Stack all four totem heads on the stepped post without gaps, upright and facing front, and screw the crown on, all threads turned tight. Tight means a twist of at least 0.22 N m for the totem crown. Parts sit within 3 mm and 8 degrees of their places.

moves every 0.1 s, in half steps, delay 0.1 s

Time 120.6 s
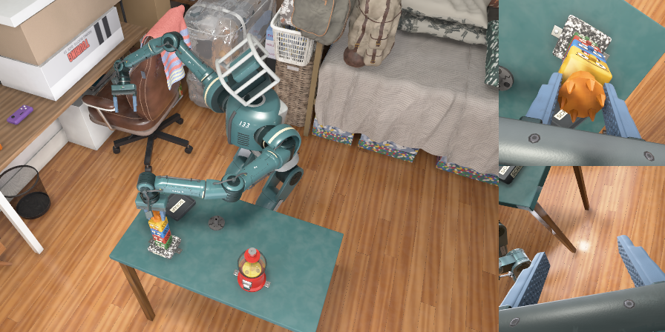C549 R348837630507572431400502492078e410761665 L408835473499600500403499522045e482794479

L501502501500616497500
L501502501499612496500e500498503
L501502501499588496500
L501502501499556499510
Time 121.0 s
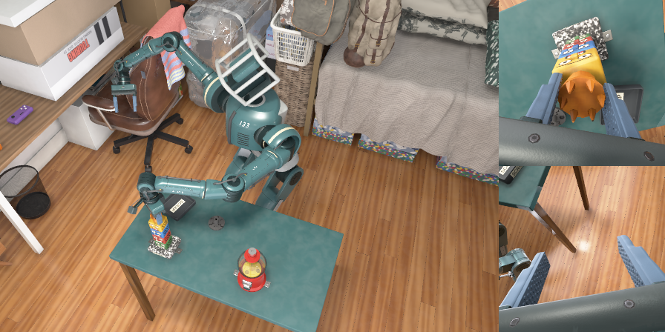C549 R348837630507572431400502492078e410761665 L408835473499600501449499586044e482794479

L501500501499528499509
hold
hold
L500500497499494499500
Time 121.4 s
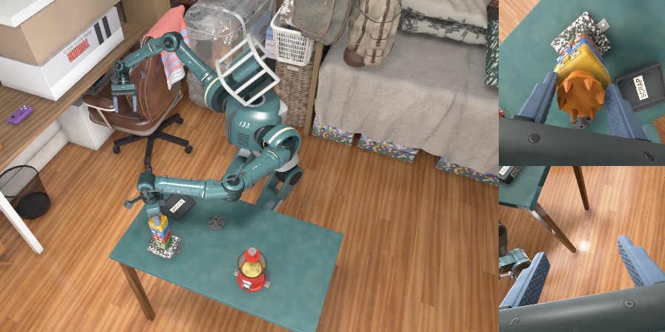C549 R348837630507572431400502492078e410761665 L408835473500600501474499597053e482794480

L501500499500474500500
L500500500499448501500
L500500500499420501500
L500500500499400501500e500496500
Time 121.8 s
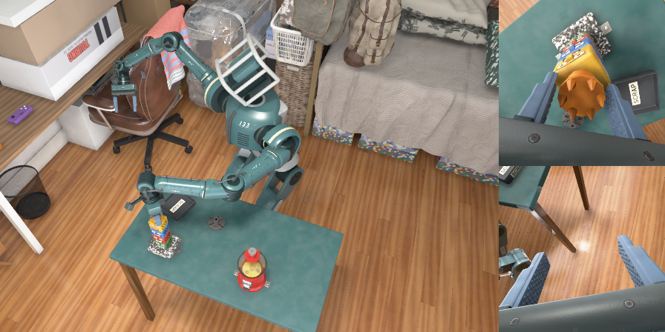C549 R348837630507572431400502492078e410761665 L409835473500600500457500590053e482794479

L500502500501388501500
L500500500501386501500
L500500500501386501500e500498500
L500500500499386501500
